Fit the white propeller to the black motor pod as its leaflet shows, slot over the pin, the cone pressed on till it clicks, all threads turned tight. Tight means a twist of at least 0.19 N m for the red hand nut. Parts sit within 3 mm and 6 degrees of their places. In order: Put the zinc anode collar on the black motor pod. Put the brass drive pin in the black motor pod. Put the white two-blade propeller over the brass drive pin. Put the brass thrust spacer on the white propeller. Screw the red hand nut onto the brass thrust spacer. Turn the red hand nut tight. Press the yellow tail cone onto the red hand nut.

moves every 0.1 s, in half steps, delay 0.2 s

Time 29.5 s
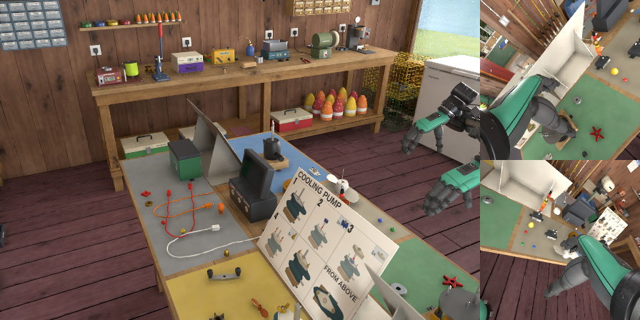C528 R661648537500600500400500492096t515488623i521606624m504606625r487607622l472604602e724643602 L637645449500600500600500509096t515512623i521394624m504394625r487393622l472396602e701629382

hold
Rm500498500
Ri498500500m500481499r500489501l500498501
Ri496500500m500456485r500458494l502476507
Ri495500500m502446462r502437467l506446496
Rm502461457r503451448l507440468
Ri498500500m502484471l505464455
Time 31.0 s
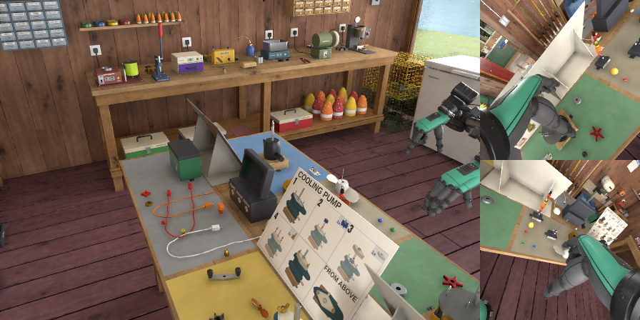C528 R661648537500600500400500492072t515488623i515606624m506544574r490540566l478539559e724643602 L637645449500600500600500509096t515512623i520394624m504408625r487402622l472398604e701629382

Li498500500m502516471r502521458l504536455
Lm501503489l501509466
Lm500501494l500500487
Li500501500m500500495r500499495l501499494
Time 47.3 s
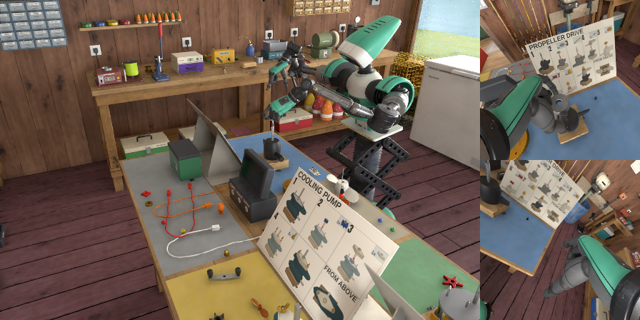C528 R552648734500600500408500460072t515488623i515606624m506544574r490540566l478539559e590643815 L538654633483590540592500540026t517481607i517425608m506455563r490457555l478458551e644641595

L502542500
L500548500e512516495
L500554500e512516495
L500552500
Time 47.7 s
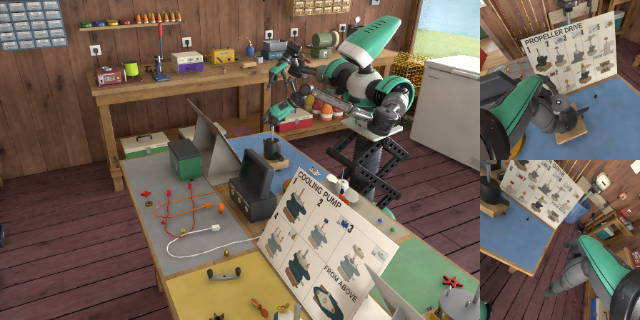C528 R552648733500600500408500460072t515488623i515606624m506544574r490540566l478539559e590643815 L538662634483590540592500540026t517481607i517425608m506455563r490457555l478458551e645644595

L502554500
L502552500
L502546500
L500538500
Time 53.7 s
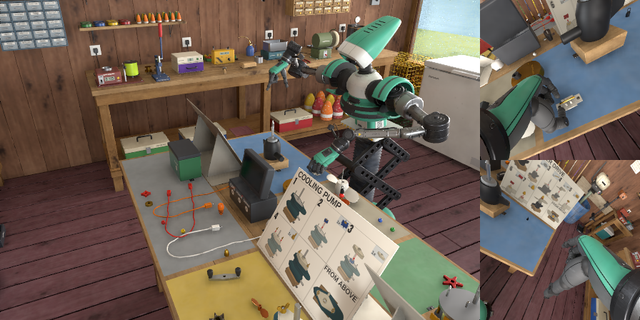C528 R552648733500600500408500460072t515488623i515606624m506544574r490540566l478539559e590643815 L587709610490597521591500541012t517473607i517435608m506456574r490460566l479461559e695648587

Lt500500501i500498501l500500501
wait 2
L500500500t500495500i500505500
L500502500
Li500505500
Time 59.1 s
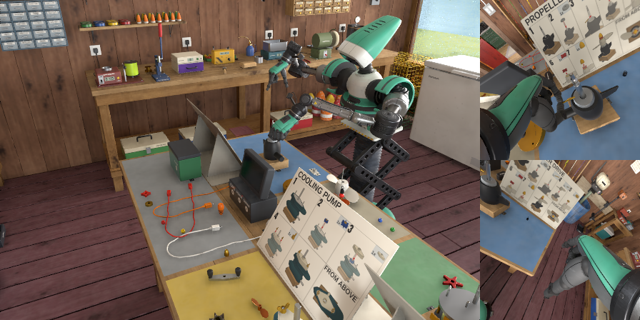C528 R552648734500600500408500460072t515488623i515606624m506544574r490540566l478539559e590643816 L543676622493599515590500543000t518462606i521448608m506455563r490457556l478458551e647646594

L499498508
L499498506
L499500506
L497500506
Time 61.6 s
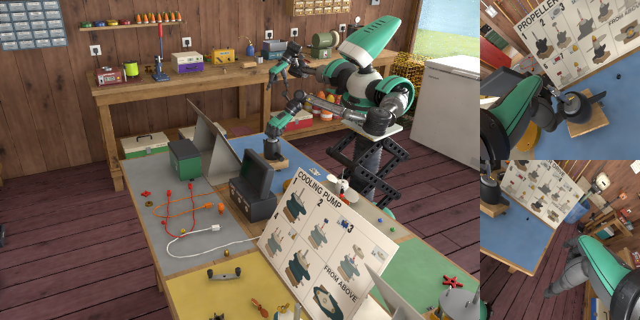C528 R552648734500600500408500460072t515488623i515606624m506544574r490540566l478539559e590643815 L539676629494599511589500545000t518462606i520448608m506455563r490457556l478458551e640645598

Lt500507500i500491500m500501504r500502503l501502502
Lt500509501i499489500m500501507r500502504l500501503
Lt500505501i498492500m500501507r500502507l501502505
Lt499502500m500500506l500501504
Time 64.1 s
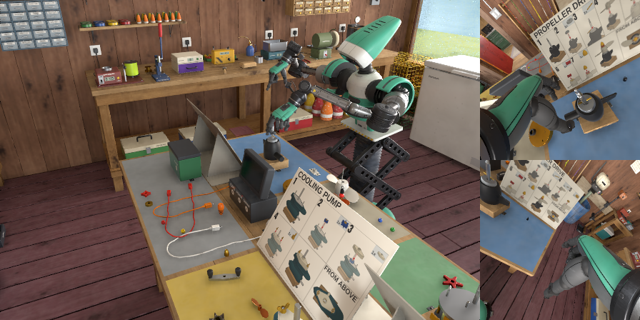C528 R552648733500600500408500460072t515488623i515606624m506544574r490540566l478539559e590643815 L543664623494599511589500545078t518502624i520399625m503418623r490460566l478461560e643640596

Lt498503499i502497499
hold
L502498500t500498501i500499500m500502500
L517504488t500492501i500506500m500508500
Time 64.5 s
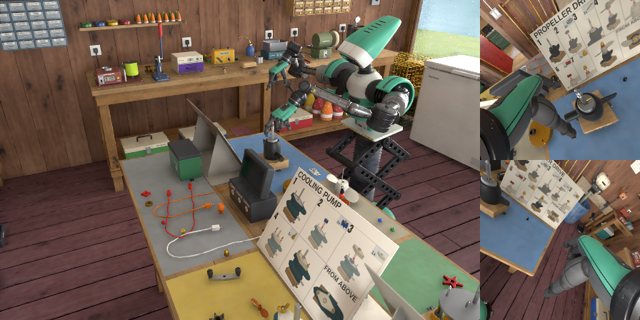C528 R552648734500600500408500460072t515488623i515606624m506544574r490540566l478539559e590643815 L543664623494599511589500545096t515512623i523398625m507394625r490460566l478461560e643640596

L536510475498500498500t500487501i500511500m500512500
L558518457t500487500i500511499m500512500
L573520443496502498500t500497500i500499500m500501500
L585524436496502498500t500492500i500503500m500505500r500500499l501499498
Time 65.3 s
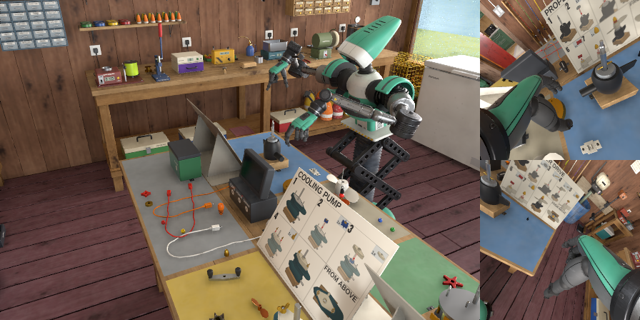C528 R552648733500600500408500460072t515488623i515606624m506544574r490540566l478539559e590643815 L564670606496600507590501544069t515494624i523410625m506410625r490460566l479461559e664643587

L589528434496502496500
L587528434498502496500
L587528434498502498500
L587530436496502498500
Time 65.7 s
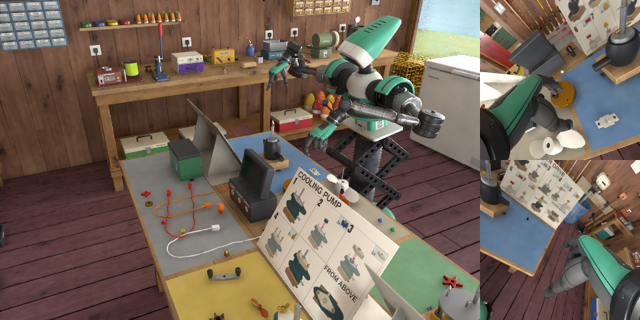C528 R552648734500600500408500460072t515488623i515606624m506544574r490540566l478539559e590643815 L582676593497600504591500542069t515495624i523412625m506411625r490460566l479461560e686643585

L587532436496502496500
L579532441496502496500
L570532448
L549528464
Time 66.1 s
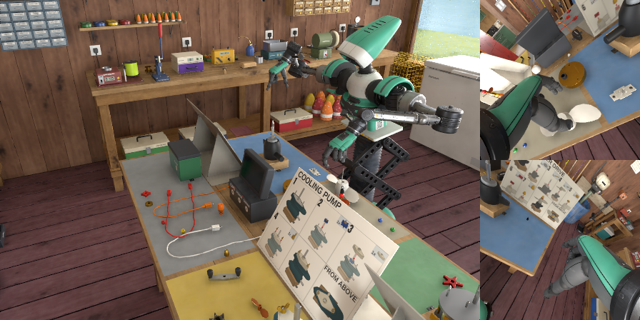C528 R552648734500600500408500460072t515488623i515606624m506544574r490540566l478539559e590643815 L600682580499600501591500541069t515495624i523412625m506411625r490460566l479461560e705640589

L528524477498500498500
L513518491
L506512495
L504506498
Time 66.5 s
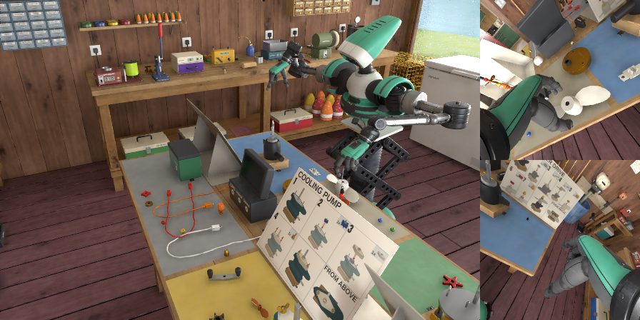C528 R552648734500600500408500460072t515488623i515606624m506544574r490540566l478539559e590643815 L609688573500600500591500540069t515495624i523412625m506411625r490460566l479461560e715637593

hold
hold
hold
hold
L487518493
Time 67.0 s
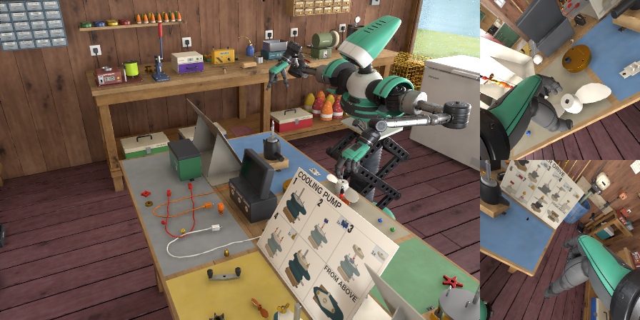C528 R552648733500600500408500460072t515488623i515606624m506544574r490540566l478539559e590643815 L610689572500600500591500541069t515495624i523412625m506411625r490460566l479461560e716637593

L477538488
L479558488
L487564493
L496556498
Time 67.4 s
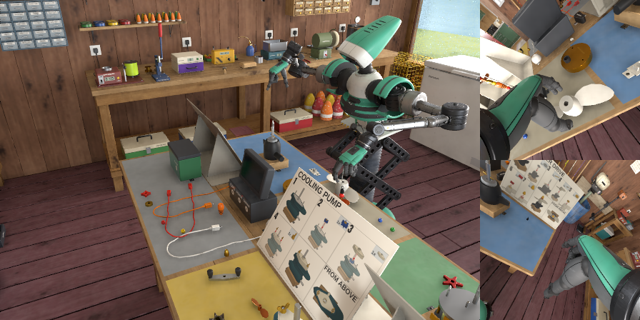C528 R552648734500600500408500460072t515488623i515606624m506544574r490540566l478539559e590643815 L607694571500600500591500540069t515495624i523412625m506411625r490460566l479461560e713638592

L500542502
L502520502
hold
L500500500
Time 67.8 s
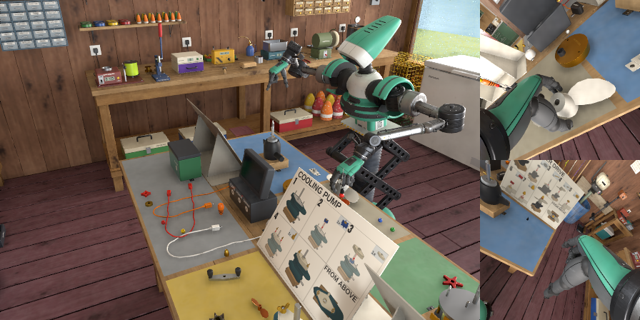C528 R552648734500600500408500460072t515488623i515606624m506544574r490540566l478539559e590643815 L606705570501600500591500540069t515495624i523412625m506411625r490460566l479461560e710640591

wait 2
Lt500495500i500505500m500505500
hold
Lt500495500i500505500m500505500
Lt500496500i500505500m500505500
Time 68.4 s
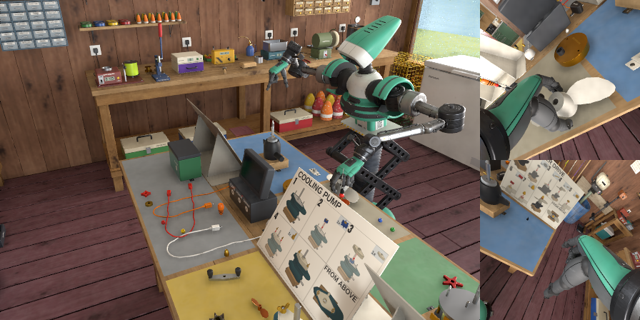C528 R552648734500600500408500460072t515488623i515606624m506544574r490540566l478539559e590643815 L606705570500600500591500541063t515493624i523415625m506414625r490460566l479461560e710640591

Lt500496500i500505500m500505500
Lt500496500i500505500m500505500
Lt500496500i500505500m500505500
Lt500496500i501500500m500505500
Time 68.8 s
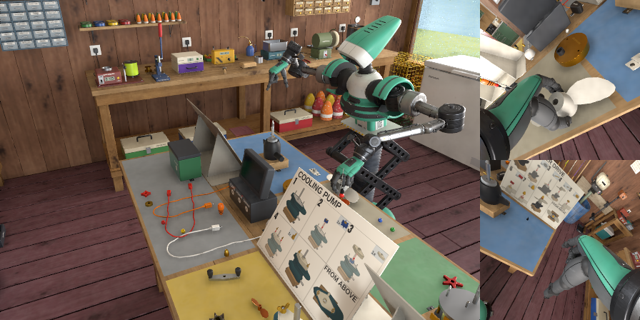C528 R552648734500600500408500460072t515488623i515606624m506544574r490540566l478539559e590643815 L606705570500600500591500541052t515487624i523421625m506421625r490460566l479461560e710640591

Li500502500m500502500
Lt501485498i499507499m500506498r500500497l500500498
Lt501474495i499513498m500511497
Lt502471494i499514498m499513496r500500497l501500497
Lt502470493i499516497m499515496r500500497
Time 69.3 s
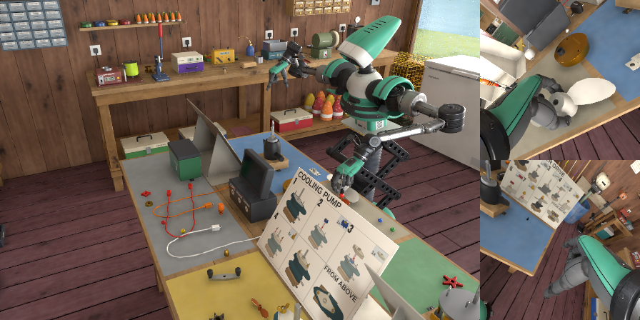C528 R552648734500600500408500460072t515488623i515606624m506544574r490540566l478539559e590643815 L606705570500600500591500541048t515486624i524423625m506423625r490460566l479461559e710640591

Lr500500497l501499497
Lr500500497
Lr500500497l500500498
Ll500500498
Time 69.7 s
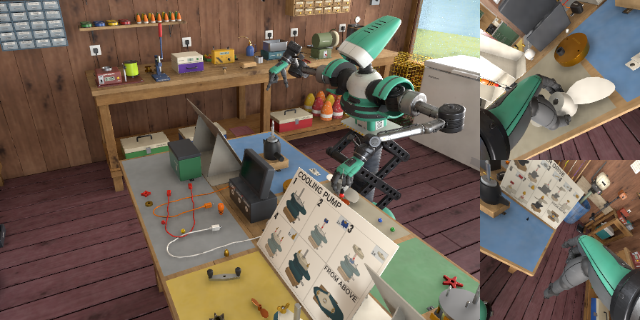C528 R552648733500600500408500460072t515488623i515606624m506544574r490540566l478539559e590643815 L606705570500600500591500541046t515484624i524423625m506424625r490460562l479461556e710640591

L500494500r500499497l500500498
L500476500
L498450500l500499498
L492420505
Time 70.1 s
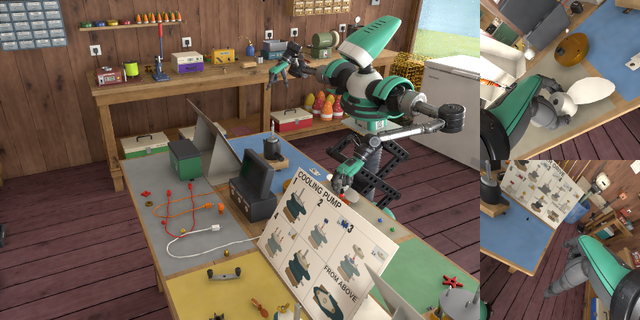C528 R552648734500600500408500460072t515488623i515606624m506544574r490540566l478539559e590643815 L606705570500600500591500541046t515484624i524423625m506424625r490460559l479460553e710640591

L483402512r499499499
L468398523
L455402532
L443410541r500499499l500499500
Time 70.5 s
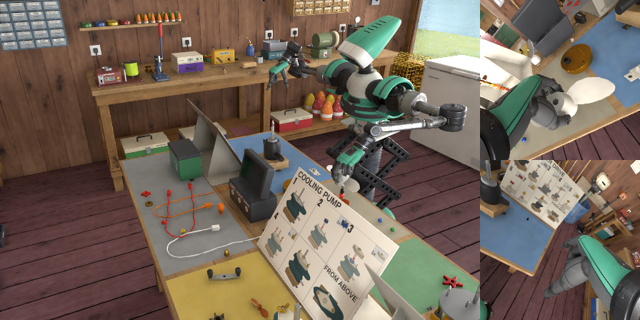C528 R552648733500600500408500460072t515488623i515606624m506544574r490540566l478539559e590643815 L604691571500600500591500541046t515484624i524423625m506424625r490459557l479459551e711639591

L438418546
L432426550e416502479
L426430553
L422432555
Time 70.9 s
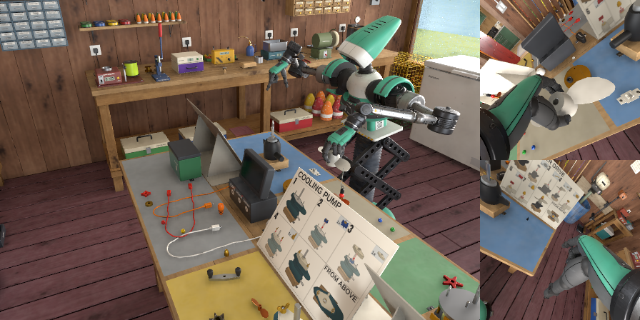C528 R552648733500600500408500460072t515488623i515606624m506544574r490540566l478539559e590643815 L594673579500600500591500541046t515484624i524423625m506424625r490458556l478458551e699641587

L423440557
L421442557
L421446559
L419448559
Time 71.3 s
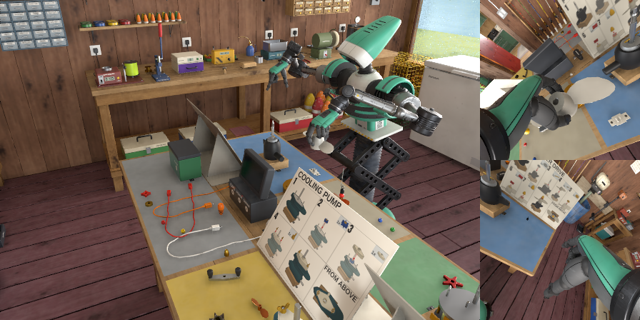C528 R552648733500600500408500460072t515488623i515606624m506544574r490540566l478539559e590643815 L578659590500600500591500541046t515484624i524423625m506424625r490457556l478458551e679640585

L419450559e402472529
L417450561e407466536
L417452561
L415460562
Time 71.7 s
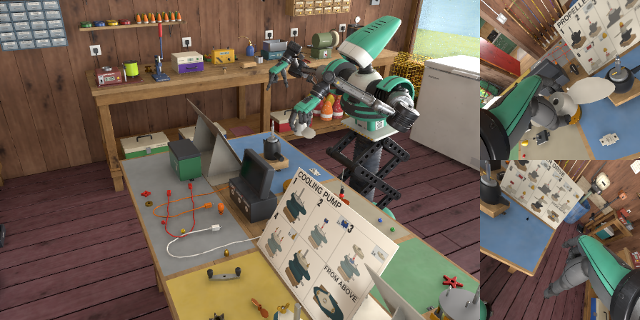C528 R552648733500600500408500460072t515488623i515606624m506544574r490540566l478539559e590643815 L562649602501600501591499541046t515484624i524423625m506424625r490457556l478458551e658636589

L417466561
L423482557
L436500548
L460516528
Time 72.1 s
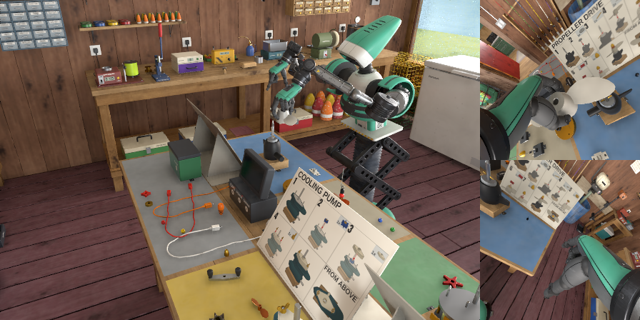C528 R552648734500600500408500460072t515488623i515606624m506544574r490540566l478539559e590643816 L545641614501600501591499541046t515484624i524423625m506424625r490457556l478458551e639629600

L485522509
L500520500
L502514500
L500506500500500502500
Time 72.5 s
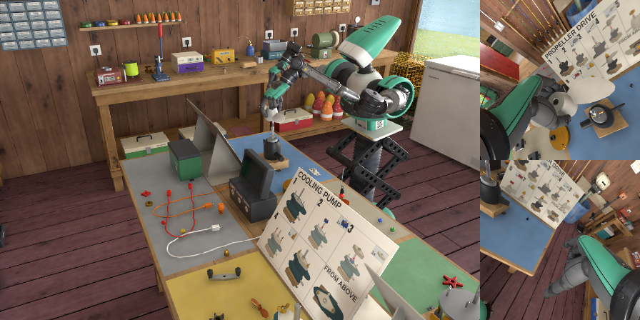C528 R552648734500600500408500460072t515488623i515606624m506544574r490540566l478539559e590643816 L535643621501600501591499541046t515484624i524423625m506424625r490457556l478458551e632629606

hold
hold
hold
hold
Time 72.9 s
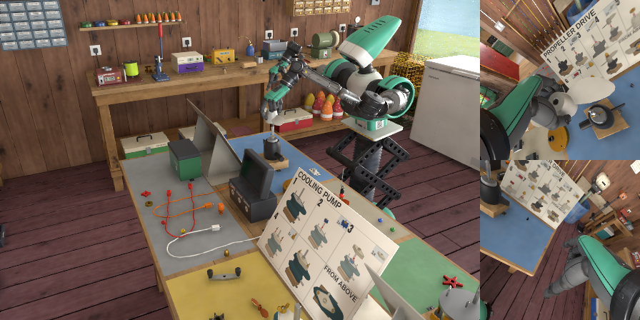C528 R552648734500600500408500460072t515488623i515606624m506544574r490540566l478539559e590643816 L535645621500600501591500541046t515484624i524423625m506424625r490457556l478458551e632630606

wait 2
L506500518
L511502535e500494500
L512504549
L512504551
L510510543500502500500
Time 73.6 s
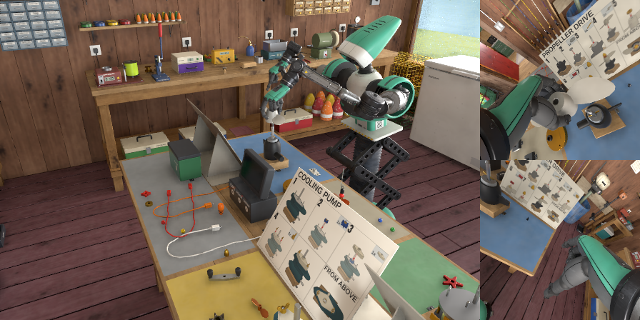C528 R552648733500600500408500460072t515488623i515606624m506544574r490540566l478539559e590643816 L536645624500600501591500541046t515484624i524423625m506424625r490457556l478458551e632630605

L509514529
L505522514
L502526504
L502536500
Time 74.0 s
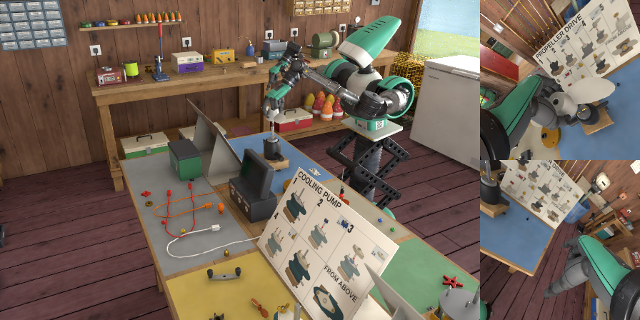C528 R552648734500600500408500460072t515488623i515606624m506544574r490540566l478539559e590643815 L538647633499600500592500540046t515484624i524423625m506424625r490457556l478458551e632631606

L500542500
L500546500
L500546500
L502544500
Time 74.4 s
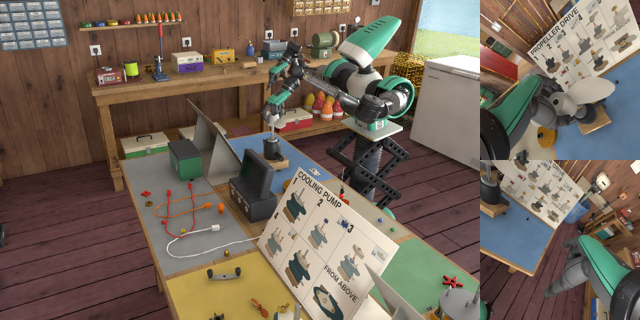C528 R552648733500600500408500460072t515488623i515606624m506544574r490540566l478539559e590643815 L538655633500600500592500540046t515484624i524423625m506424625r490457556l478458551e632634605

L502542500e507514493
L502536500e507510493
L502530500
L502522500
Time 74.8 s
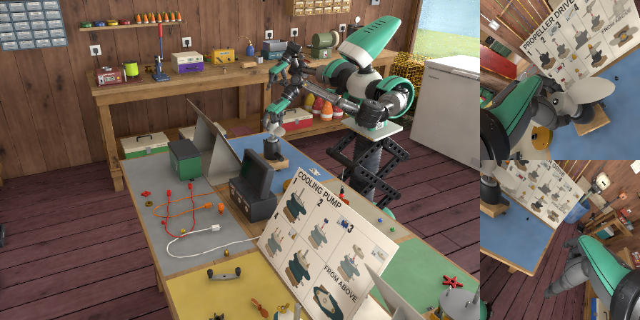C528 R552648734500600500408500460072t515488623i515606624m506544574r490540566l478539559e590643815 L538664633500600500592500540046t516484624i524423625m506424625r490457556l478458551e634638603

L502514500
L502506500
hold
hold
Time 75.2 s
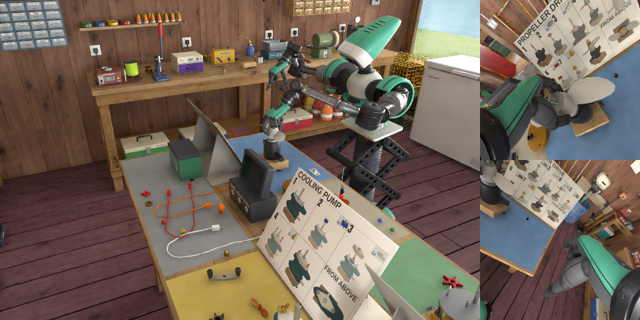C528 R552648734500600500408500460072t515488623i515606624m506544574r490540566l478539559e590643815 L538669633500600500592500540046t516484624i524423625m506424625r490457556l478458551e634640603

Lt500471493i497516497m501515496
hold
hold
L502498500
hold
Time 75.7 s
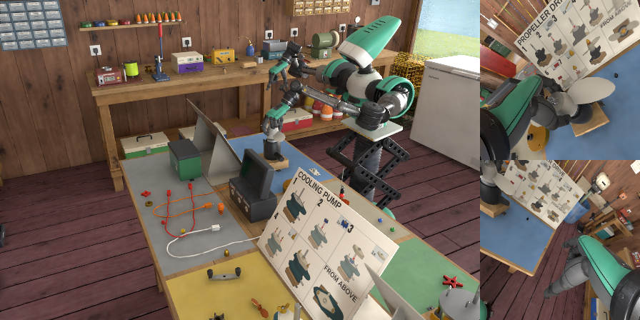C528 R552648734500600500408500460072t515488623i515606624m506544574r490540566l478539559e590643815 L538669633499600500592500540046t515484624i523423625m507424625r490457556l478458551e634640603

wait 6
Lt501479496i499512498m500511497
L502500500t500494499i500503499m500503499
L502502500t500501500i500499500m500499500
Lt500501500i499499500m500499500
Lt500502500i499499500m500499500
Lt500502500i500498500m500498500
L500500500t500506500i500494500m500494500r500501502l500501501
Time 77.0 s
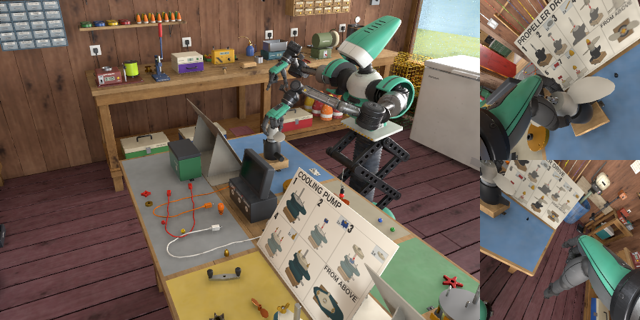C528 R552648734500600500408500460072t515488623i515606624m506544574r490540566l478539559e590643815 L539669633499600500592500540050t515486624i523421625m507422625r490457556l478458551e634640603

Lt500508500i500490500m500491500r500501504l501502503
Lt500506500i500494500l501503504
Li500498500m500497500r500501506l501501505
hold
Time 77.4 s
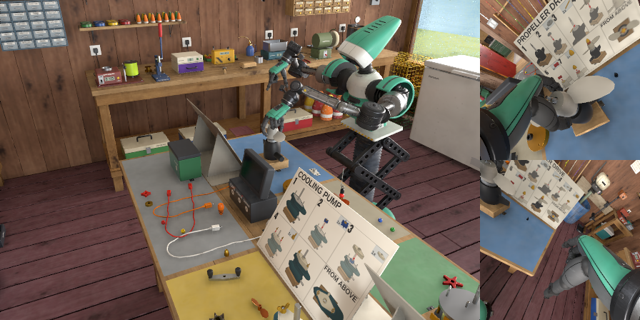C528 R552648734500600500408500460072t515488623i515606624m506544574r490540566l478539559e590643815 L538669633500600500592500540065t515493624i523412625m507414626r490459559l478460553e634640603

Lr500501505l500500502
L500494500r500500502l500500502
L500476500t500499500m499500500r500500502
L500454500l500500502
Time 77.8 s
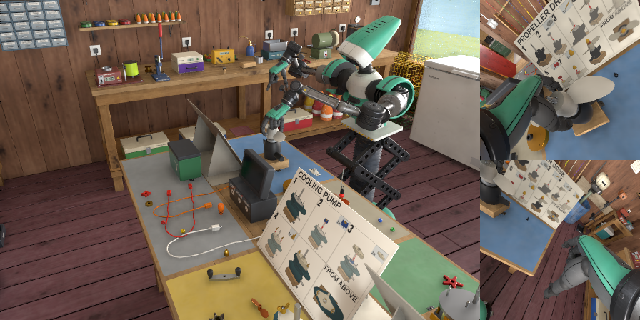C528 R552648734500600500408500460072t515488623i515606624m506544574r490540566l478539559e590643815 L538669633500600500592500540067t515494624i523412625m507413626r490460564l479461557e634640603

L502428500
L508410499
L525408492
L547416484e527460484
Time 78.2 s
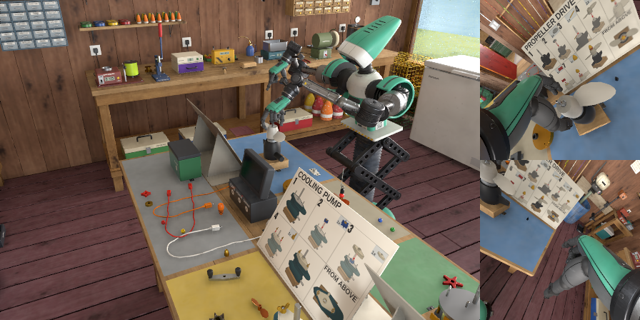C528 R552648734500600500408500460072t515488623i515606624m506544574r490540566l478539559e590643815 L539659633499600500592500540067t515494624i523412625m506413626r490460566l478461560e633637603

L570436474e545474468
L586452470
L594464468500500498500
L594466468
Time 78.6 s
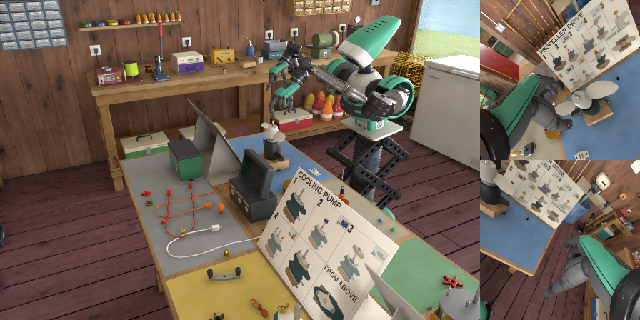C528 R552648734500600500408500460072t515488623i515606624m506544574r490540566l478539559e590643815 L549643630499600500592501540067t515494624i523412625m506413626r490460566l478461560e638630601

L594466468
L592468468
L582470473500502498500
L568476476
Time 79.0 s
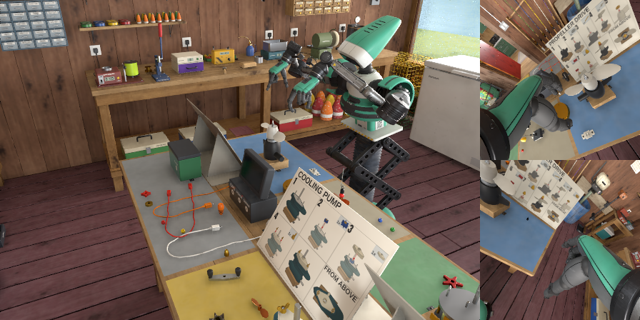C528 R552648734500600500408500460072t515488623i515606624m506544574r490540566l478539559e590643815 L568636623499600500592501540067t515494624i523412625m506413626r490460566l478461560e651630593

L551480482
L537486487
L520492494500500498500
hold
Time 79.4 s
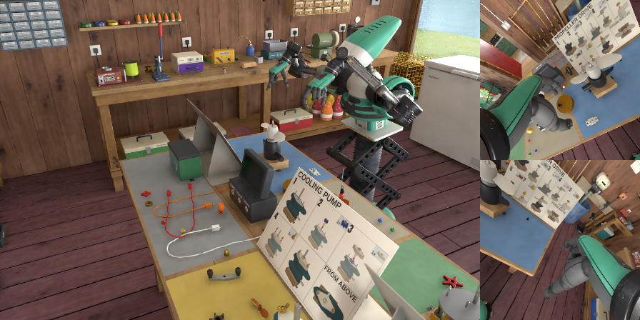C528 R552648734500600500408500460072t515488623i515606624m506544574r490540566l478539559e590643815 L581632619499600500592501539067t515494624i523412625m506413626r490460566l478461560e662630589

hold
hold
B500499501
B499495504
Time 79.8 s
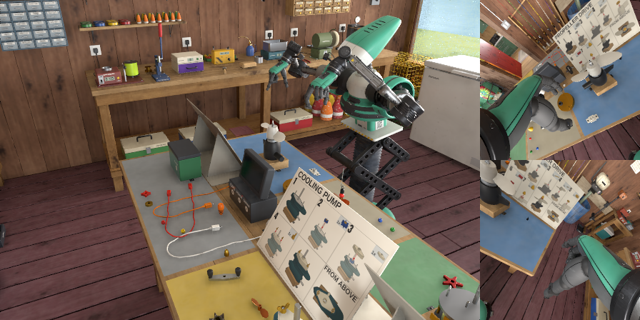C528 R552648734500600500408500460072t515488623i515606624m506544574r490540566l478539559e590643815 L582631618500600500592500539067t515494624i523412625m506413626r490460566l478461560e664630588

B499491508
B498486513
B497481517
B496475522
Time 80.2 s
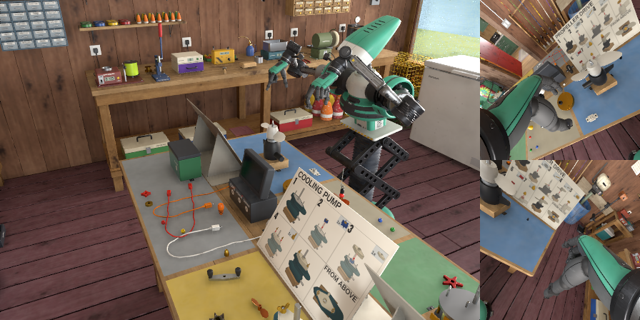C528 R551648734500600500409500459072t515488623i515606624m506544574r490540566l478539559e589643816 L583631619500600500591500541067t515494624i523412625m506413626r490460566l478461560e665630590

B496471526
B496467530
B495462533
B495458537
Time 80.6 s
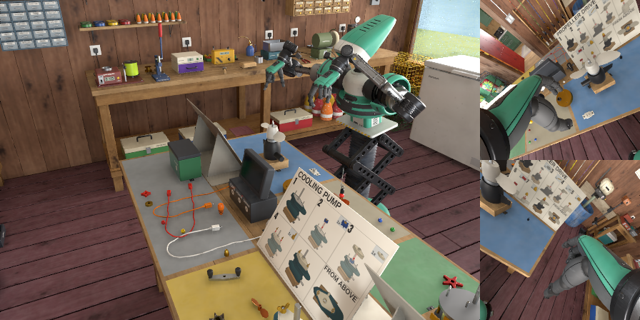C528 R547648736500600500412500453072t515488623i515606624m506544574r490540566l478539559e580643820 L587631623500600500589500547067t515494624i523412625m506413626r490460566l478461560e669630599

B495454541
B495451544
B494448546
B493445549
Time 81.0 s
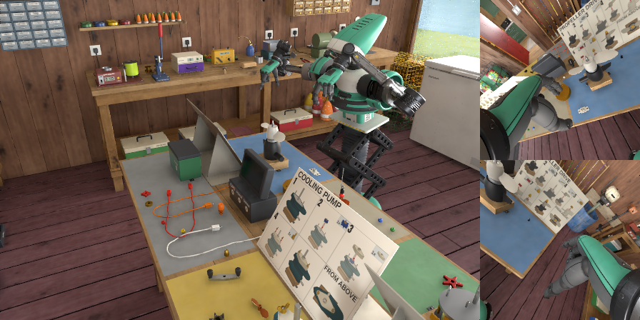C528 R541648739500600500417500444072t515488623i515606624m506544574r490540566l478539559e565643826 L592631631500600500583500556067t515494624i523412625m506413626r490460566l478461560e676630614

B493442552
B493440554
B494438555
B494436556
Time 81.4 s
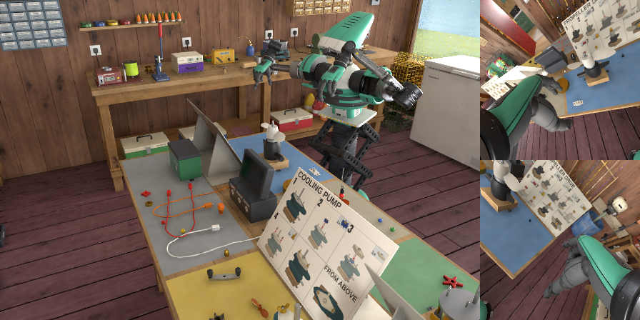C528 R532648741500600500426500433072t515488623i515606624m506544574r490540566l478539559e544643831 L598631642500600500574500567067t515494624i523412625m506413626r490460566l478461560e683630637

B493435557
B493435558
B493435558
B493434558
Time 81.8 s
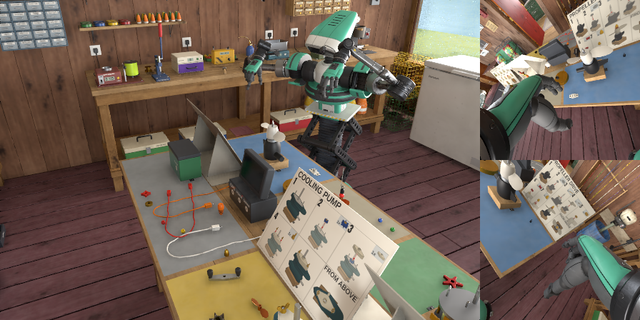C528 R522648743500600500436500423072t515488623i515606624m506544574r490540566l478539559e519643833 L601631654500600500564500577067t515494624i523412625m506413626r490460566l478461560e687630663

B493435558
B494436558
B494437556
B493438554
